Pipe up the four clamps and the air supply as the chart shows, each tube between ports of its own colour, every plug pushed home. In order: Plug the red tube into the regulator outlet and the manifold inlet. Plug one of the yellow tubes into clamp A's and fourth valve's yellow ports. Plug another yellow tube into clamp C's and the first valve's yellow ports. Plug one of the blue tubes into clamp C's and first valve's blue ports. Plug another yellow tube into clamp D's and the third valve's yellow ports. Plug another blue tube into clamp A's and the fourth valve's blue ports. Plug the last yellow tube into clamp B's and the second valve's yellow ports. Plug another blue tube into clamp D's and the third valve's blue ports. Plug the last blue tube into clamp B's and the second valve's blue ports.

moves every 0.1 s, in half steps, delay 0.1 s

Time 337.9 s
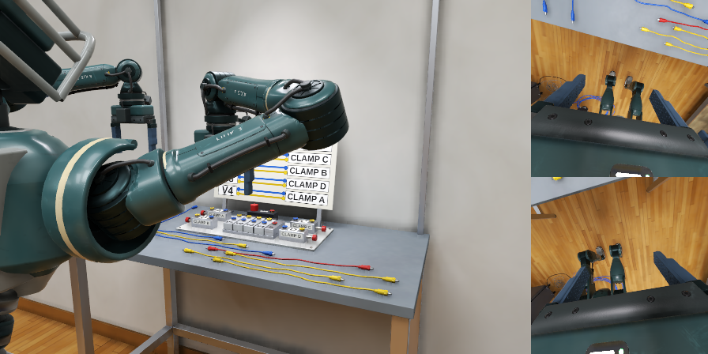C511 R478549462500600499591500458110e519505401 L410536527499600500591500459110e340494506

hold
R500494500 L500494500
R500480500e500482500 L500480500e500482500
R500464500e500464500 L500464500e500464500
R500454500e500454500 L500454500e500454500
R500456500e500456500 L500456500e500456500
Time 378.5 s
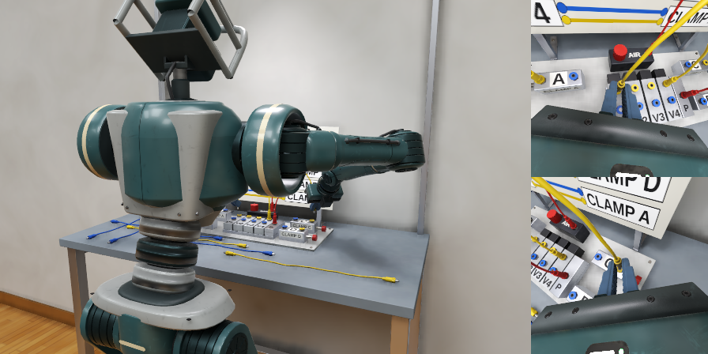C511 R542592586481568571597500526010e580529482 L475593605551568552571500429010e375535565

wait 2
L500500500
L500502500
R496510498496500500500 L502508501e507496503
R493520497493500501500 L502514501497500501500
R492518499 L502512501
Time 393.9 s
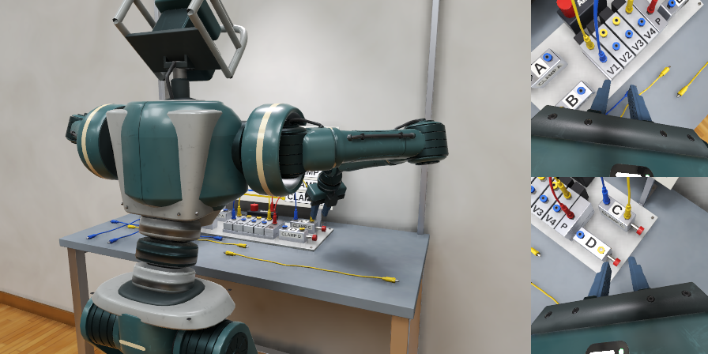C511 R543590554489586549591488540030e586523467 L459590581546588513514507401031e362521558

R561498402457476464500 L517496436504518554500
R563496401455476463500 L517496437504518554500
R563498401455476463500 L517496437504518554500
R561498402455474463500 L519496436504518554500
R561500402455476463500e499480488 L521498437504518554500
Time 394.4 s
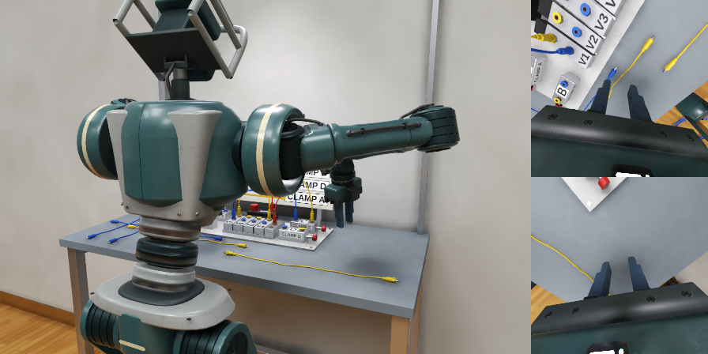C511 R559589528513598514574481565030e587515458 L464589565501599513492513401031e390510569

R561508402455476463500 L521508437503518554500
R562522403456476461500e501510492 L521524437503518554500
R562540405456476461500e503530497 L521544437503518554500
R558558408457476464500 L523558438503518552500
R547564422462478468500e501544513 L519562447504516545500
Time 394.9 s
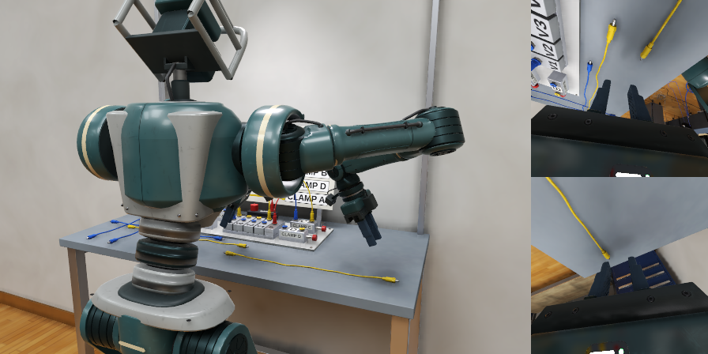C511 R575595503545588483552489585030e587516455 L469595548456588520471507405031e430511568

R535562441468482473500e498544523 L513564460503514538500e602562451
R522548466478488480500 L509552475502510525500
R509534484490494489500 L505536489501506513500
R502520496495498496500 L501522498
R500508500
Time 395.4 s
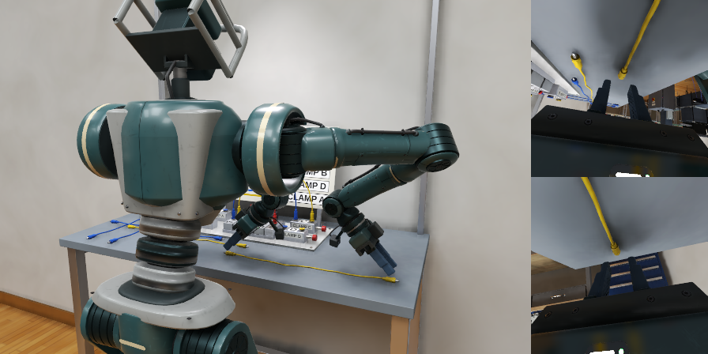C511 R581608492563573473540500592030e587524460 L472608541437573526461500408031e453525557

hold
hold
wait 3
L500502500
hold
hold
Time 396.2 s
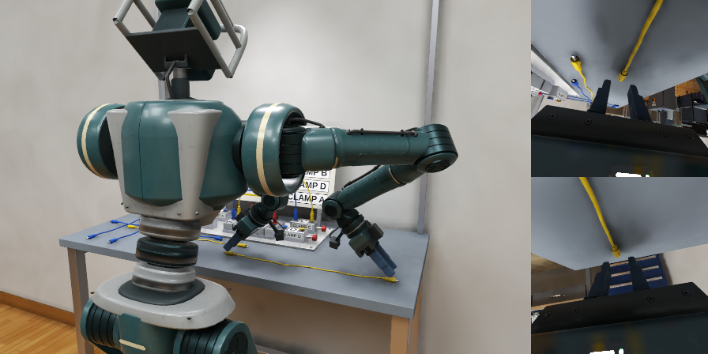C511 R581608492563573473540500592030e587525461 L472609541438574526461500408031e453525557

hold
R498504499500500500493 L500504500502500501492
R498510499 L501510498502502501500
R498520499 L499518497
R499524497502502501500e500516500 L499522497
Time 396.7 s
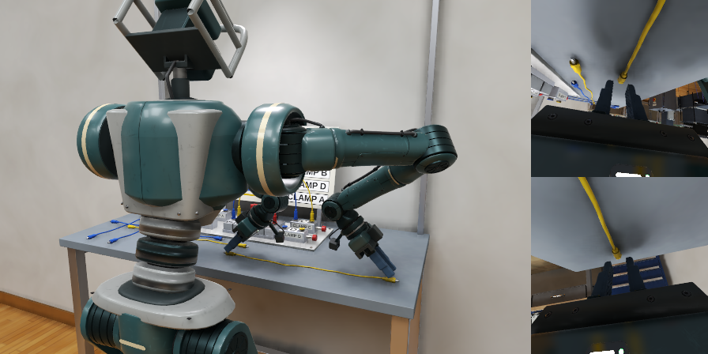C511 R581609492563573473540500592023e587525461 L472610541437573528460501408023e454526557

R501522498e500520496 L498520499
R500514500500500500477e501518494 L500512500500500500478
R500506500 L500506500
hold
hold
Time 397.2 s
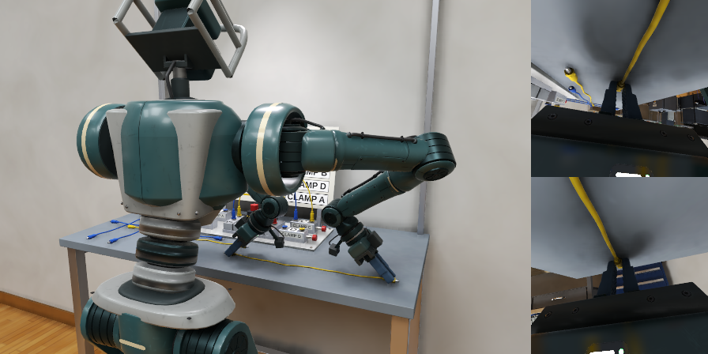C511 R581613492563573473540499591011e587529461 L472614540437573528460500408011e454529556

R500500500499500502500 L499500502
R500490500502500505500 L499492502497500497500
R500476500504500511500 L499476502496500489500
R503450499511500525500 L499450502491500476500
R502428501516500538500 L499428502484500462500
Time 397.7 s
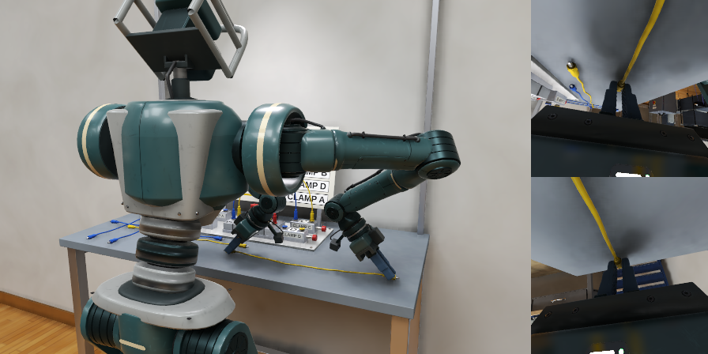C511 R581610492558577474540500592010e587528458 L472610541442577526460500408010e452527558

R493416510522502549500 L501414507478498451500
R484414526526502555500 L502412516475496443500e359430547
R474426543529508559500 L505424528476486439500
R465444555531514559500 L506444536477474438500
R459468563533522560500 L508470541482460435500
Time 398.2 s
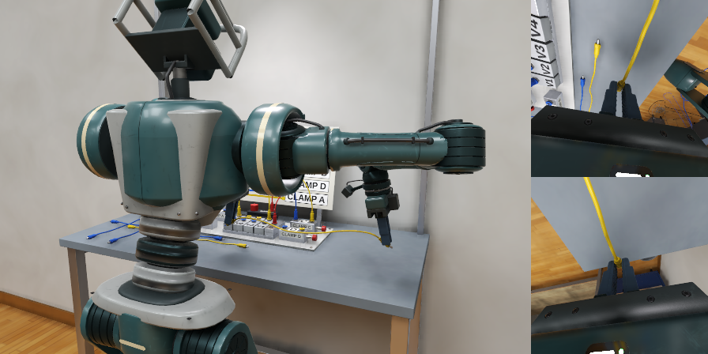C511 R577590498514599494545499590010e587522431 L473589545485599506467501406010e421510570

R457488568533528558500 L507490543488450433500
R457498568534532552500 L509500543494446438500
R456502566532532540500 L511502544498444449500
R452504564527534529500 L517502547502444461500
R447504562517532521500 L518502547505446474500e480518496
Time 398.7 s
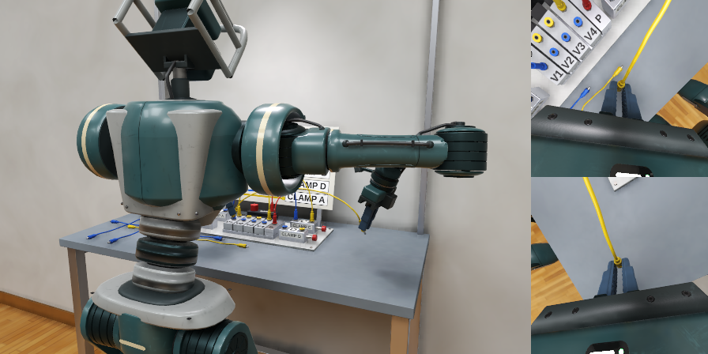C511 R565587516473593526567499574010e586523428 L475587556537593506514501401010e385517569

R443504560515532515500e506494531 L519502550506444481500e502512501
R442504562514532513500 L521502551507442484500
R444502563515532511500 L521502551511444485500
R445504561514532508500 L521502551511444485500
R445502561515532506500 L523500552513444486500
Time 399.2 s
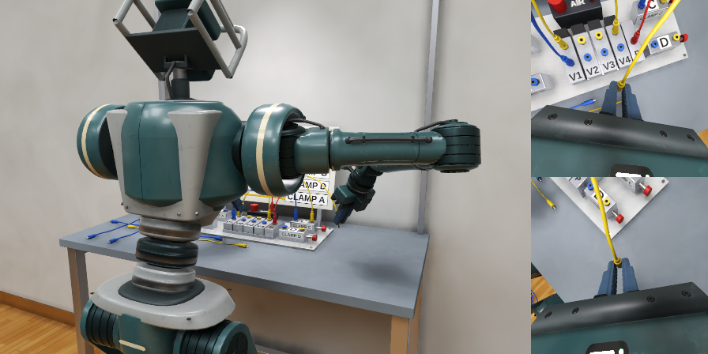C511 R551587533472584546586500551010e588522437 L481587570542585533561501420010e386523570

R445500561516530507500 L525500552514446489500
R442500568516528509500 L527500558514450489500
R442502573516524507500 L529502563514458489500e557514505
R447506575517516505500 L530506566515472491500
R459510569517510505500 L530512561516486494500
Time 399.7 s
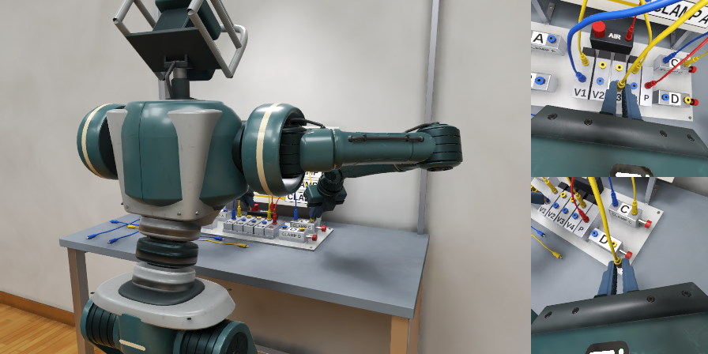C511 R536588551481575563596500529010e588524455 L488588585530575559589500454010e400529572

R472520558514504504500 L526520551513494495500
R484528546510502502500e489526539 L522526540509498495500
R492524529505500502500 L515524526506500496500
R497516516504500502500 L506516516
L501506507
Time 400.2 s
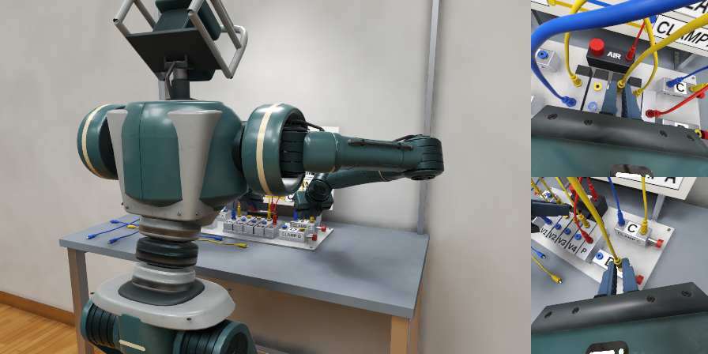C511 R530593563481568570597501526010e585531468 L493593596530568567591501459010e406534572

hold
R500500500
L501500498
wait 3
R502502501
hold
R500500500
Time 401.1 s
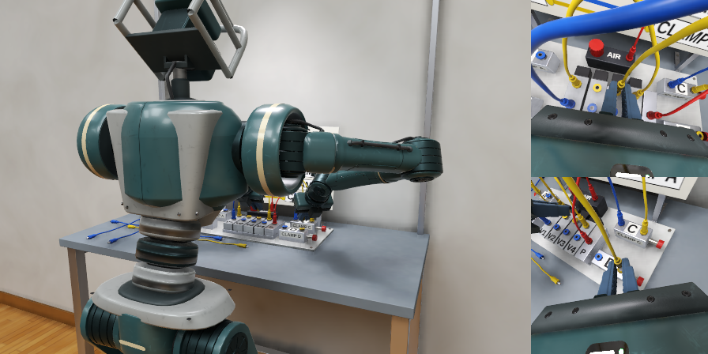C511 R530594564481568571597500526010e585532469 L493594597530568567591501458010e406535572

hold
hold
R497508501496500498500 L502508501499500497500
R496516500494500499500 L502514501498500495500
R496518500 L499516502e498504499
R498516499 L499514502
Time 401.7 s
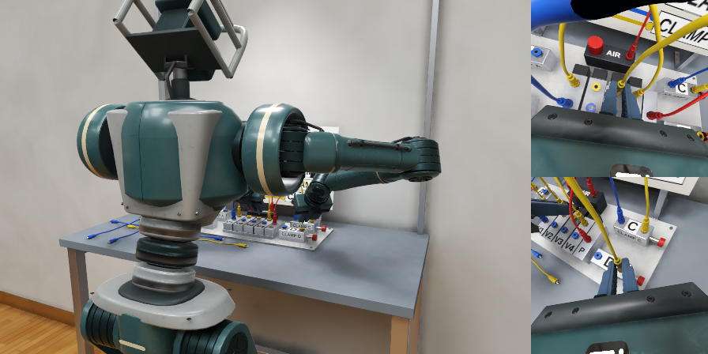C511 R530596564481570569597501526010e584532470 L494596597532568566591498458010e406536572

R498516499 L502514501
R498518499 L501518498
R500518500 L500518500
R500522500 L502522501
R500524500 L502526501
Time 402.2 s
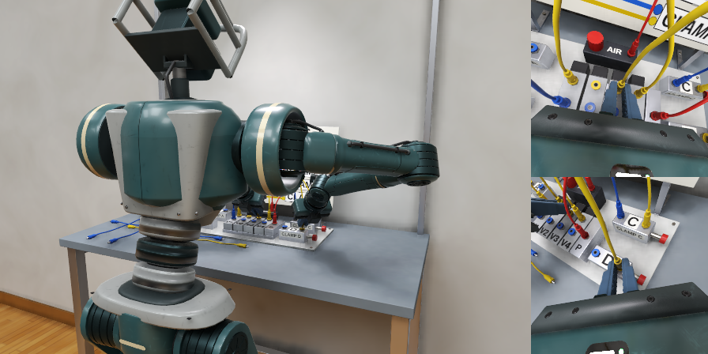C511 R529599564481569570597500526010e584535471 L494599597532567567591498459010e406537571

R500528500 L502528501
L502528501
L502518501
R500508500 L500508500
R498498499 L500500500
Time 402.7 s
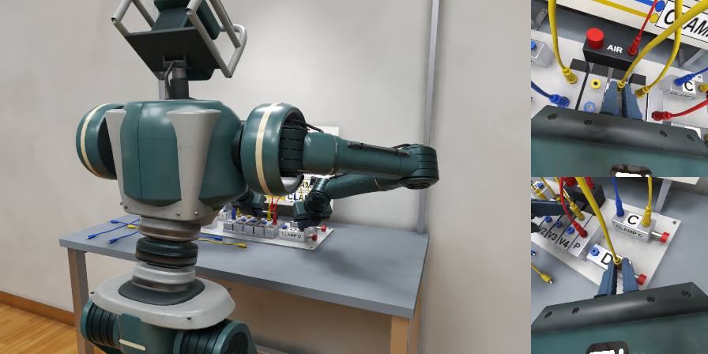C511 R529601564481569570597500526010e584536470 L494600597532567567591498459010e407539571

R498496499 L500498500
hold
hold
R500496500500500500500
hold
L500496500
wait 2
R498496499502500501510 L500496500501500498510
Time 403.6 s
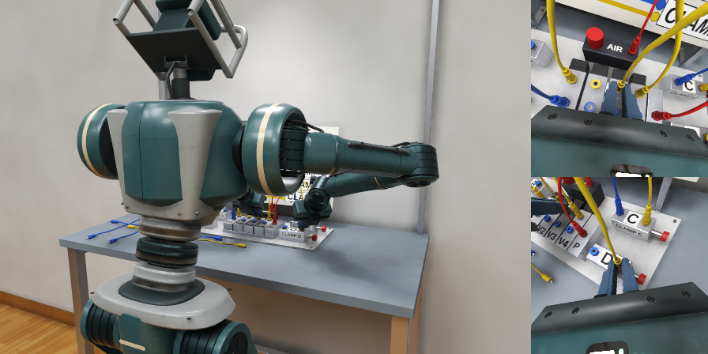C511 R529600564481570569597501526010e584535471 L494600597532568566591498458010e406538571

R498496499502500501509
R501498498500500500500
R503504499 L500502500
R502502495 L497500497
R503500488 L494498489
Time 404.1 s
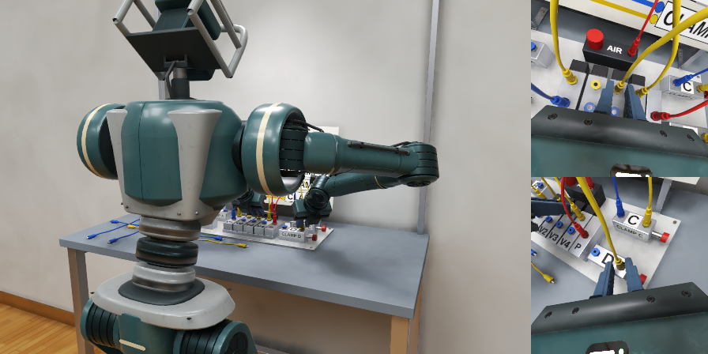C511 R529600564481570569597501526019e584535471 L494599597532568566591498458020e406538571

R507492475500500500503 L487492475e495488502
R512482457 L478484460499500502503e486486502
R515470446497498497508 L468472453498504505510e475480502
R513462445491496492500 L457464453497510512500e469470502
R509464456482490486500 L449466467492516523500
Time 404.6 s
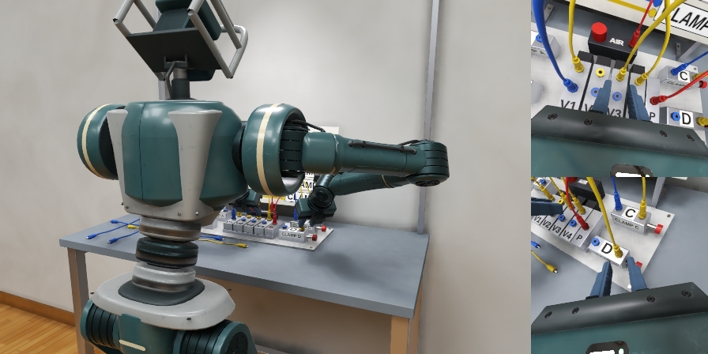C511 R532596555481571568597500526031e586532462 L489596589532569565590498457030e402535572

R505476469476486481500 L439476484487524534500
R502484481469484476500 L435484498485530539500
R497492488466482472500e486444557 L435494504483532543500
R496496494466480472500 L435498509483532545500
R498498495466482472500 L434498510483532545500
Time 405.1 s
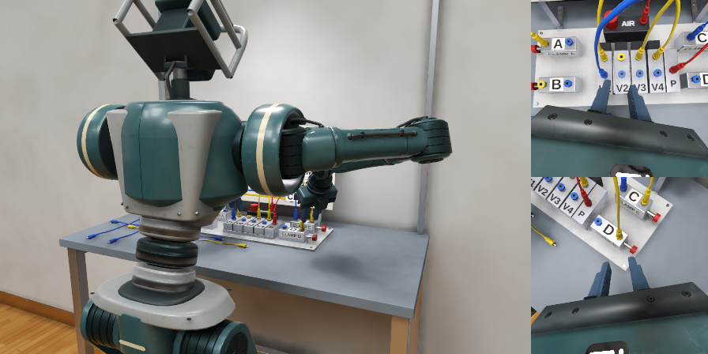C511 R533590547489586549592490539030e586520466 L474590585523583551576518437030e391523571

R497498492466482472500 L437496509483532543500
R496496494466482472500 L436496511485532544500
R496496494466482472500 L436496511485532544500
R496496494466482472500 L436496511484532546500
R496498494466482472500 L439496510483534545500e505476498
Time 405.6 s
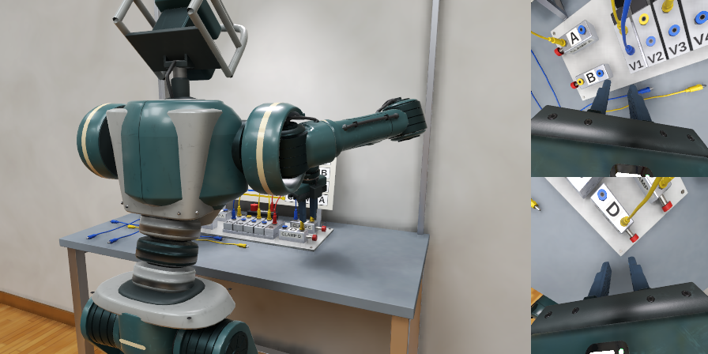C511 R532589545507598520579483558030e578511483 L457589588499594534544531416030e385516569

R496498494466482472500 L439496510483534543500
R496498494466482472500e447484560 L438496512485532544500
R496500494466482472500 L438498512484532546500
R495508496468482473500 L441506511484532546500
R495522496468480473500 L441522511484532546500
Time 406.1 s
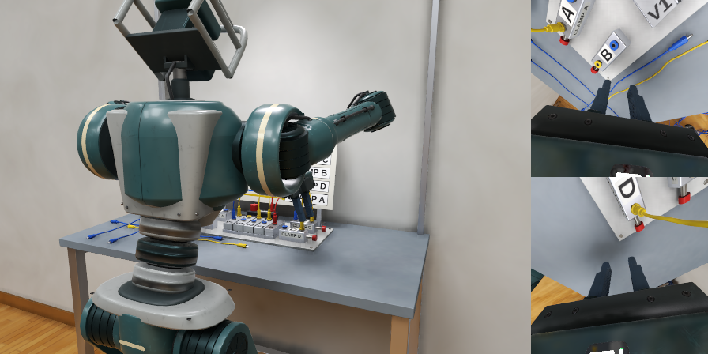C511 R532588544530595493564486576030e565507500 L440588590470592525504527404030e387511569

R495536496468480473500 L441538511485532544500
R493548495466482472500 L442550512483532543500
R495554496472484475500 L452554510486530537500e537522510
R496554498478486480500 L466554507489524530500e535526509
R498544499484490486500 L481544505492516523500e519534506
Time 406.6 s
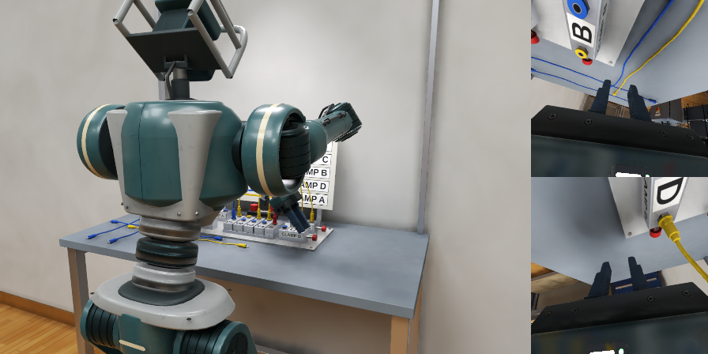C511 R530598543555579474548496588030e548515514 L425598593444579525469507405030e393515571

R498530499491496492500 L490530502497508512500e507534503
R500516500497498497500e486508507 L497518501500504504500e504520502
R500506500 Le502510501
hold
hold
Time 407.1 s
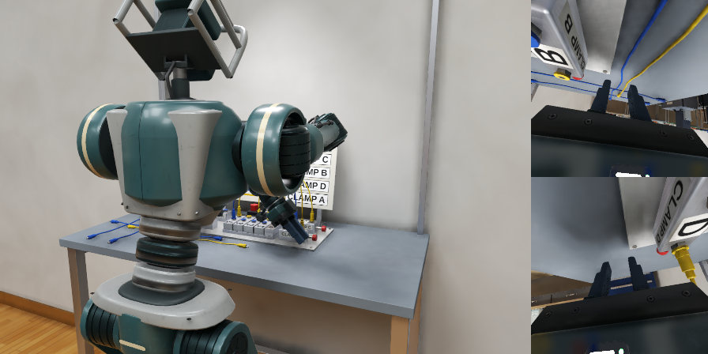C511 R530605543562573471543500590030e541521518 L422606594437573527460500408030e396522572

R500500500
B500501500
B500504500
B499508500
L500500500 B499513500
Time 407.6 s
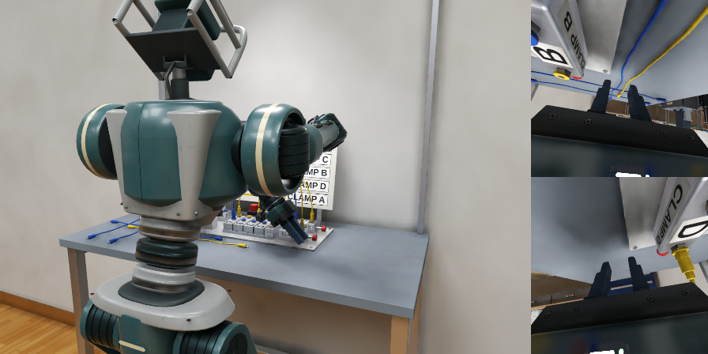C511 R529605543562573471543500590030e541521518 L421606594437573527460500408030e395522572

B500517500
B500521500
B499524500
B499527500
B499530500
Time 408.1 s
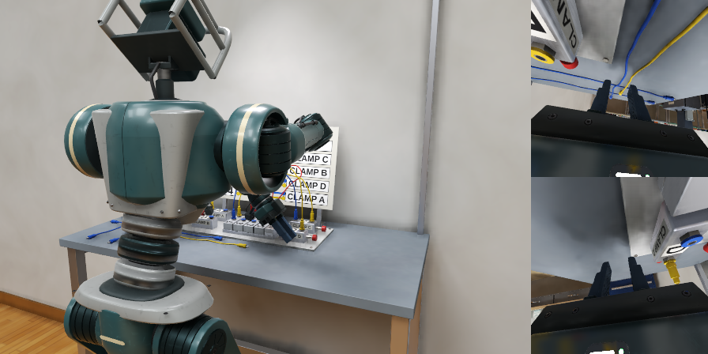C511 R520605547562573471543500590030e532521522 L412606598437573527460500408030e387522576

B499533500
B499535499
B499537499
B499538500
B499539500
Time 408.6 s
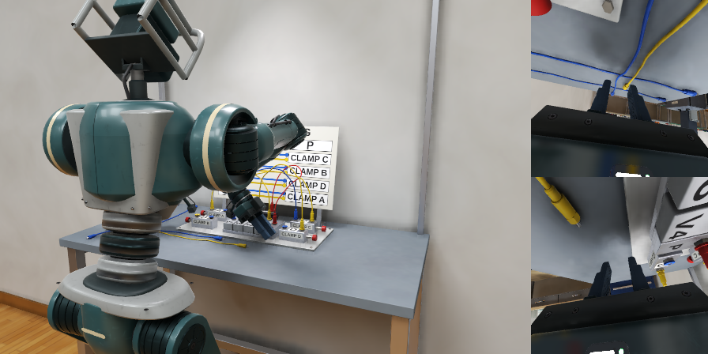C511 R503605554561573471543500590030e516521529 L395606606437573527460500408030e371522583

B499539500
B499539500
B499538500
B499537500
B499535500
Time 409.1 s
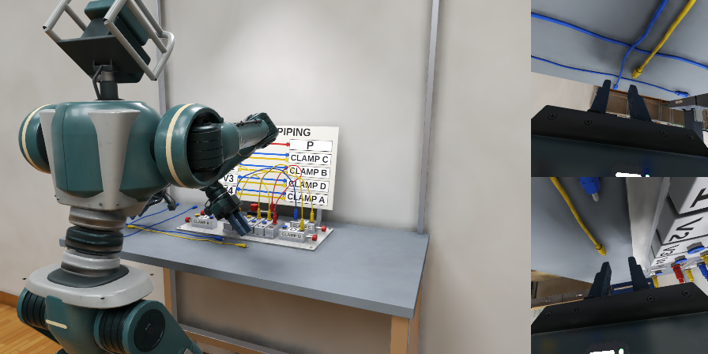C511 R484605563562573471543500590030e497521537 L376606614437573527460500408030e352522591

B500533500
B500530499
B499527499
B499524500
B499521500
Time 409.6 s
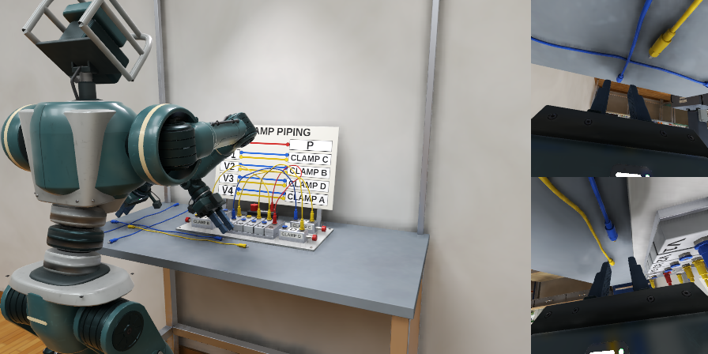C511 R469605569561573471543500590030e481521544 L362606621437573527460500408030e336522598

B500517500
B500513500
B500508500
hold
hold
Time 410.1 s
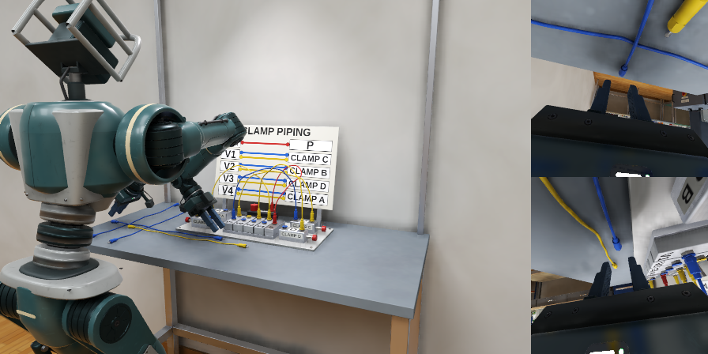C511 R462605572562573471543500590030e474521547 L355606623438573527460500408030e329522601

R502504501500500500493 L500504500500500500493
R499510502 L497510501
R498520504 L493518501
R498526504500502500500 L493526501500502500500
R501530503 L495530502
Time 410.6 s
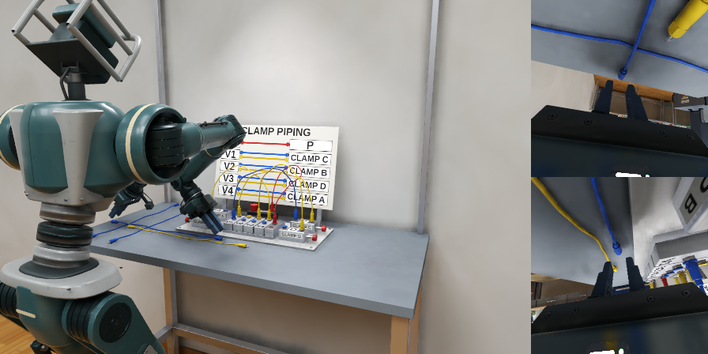C511 R463608572561573470543500590023e473523547 L354608623438573527460500408023e329523601

R501530503 L497528501
R500522500 L498522499
R500514500500500500477 L500514500500500500477e498514499
Le498514499
hold
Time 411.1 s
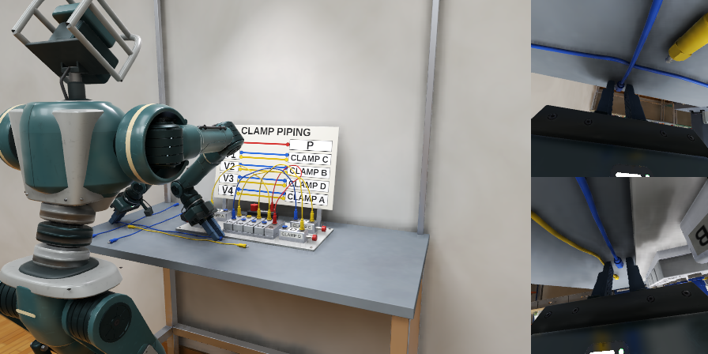C511 R462613573561573470544500590019e472527548 L354614623438573528459500409014e329527601

hold
hold
hold
R502502501502500501500
R502494501502500505500 L499492502498500495500
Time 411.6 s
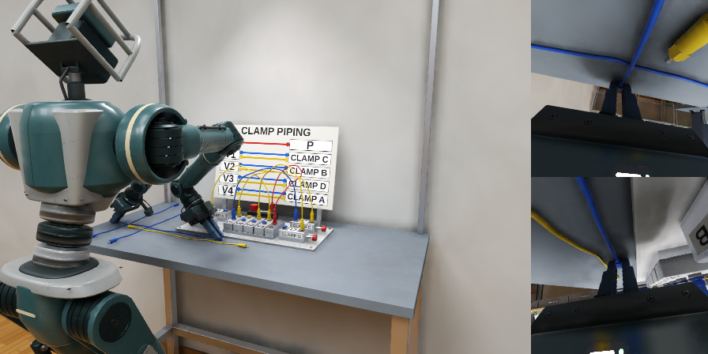C511 R462613573561573470544500590011e471528548 L354614623437573528459500409010e329528601

R502478501506500511500 L499476502496500489500
R502450501512500523500 L500448500491500476500
R504428500519500537500e582428453 L503428499484500462500
R511414500524502550500e605426426 L517414496476500450500
R517412501528504556500e617440398 L536412492473496442500
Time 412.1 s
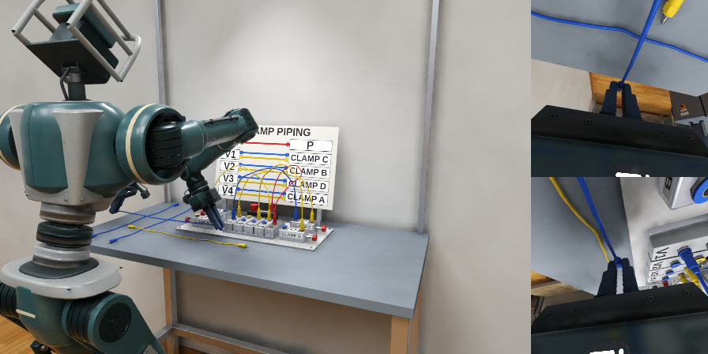C511 R463602573544587479544499590010e483518542 L354602624455587521459501409010e317521599

R529424504532514558500e616466381 L562424488475488439500
R540440504535526559500e605494371 L582442483477480438500
R546466505538538558500e593518364 L591468481481470435500
R547488503540546553500 L596490481482460435500
R545500502542552545500 L598502482487456440500
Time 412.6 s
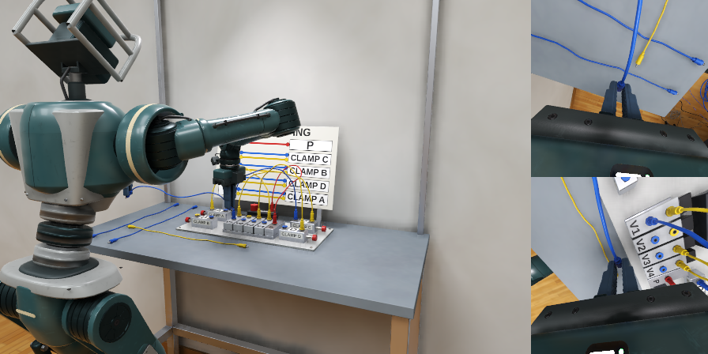C511 R472587574493600507563499577010e511511512 L373587620508600499477501403010e301517592

R541504501539554535500 L600504485493456447500e496516498
R538502499531554524500 L604504487498456460500
R535502496522552514500 L607504490501456472500
R531502494518552508500e506502450 L611506492504456480500
R530504491517552505500e504504456 L611506492505456483500
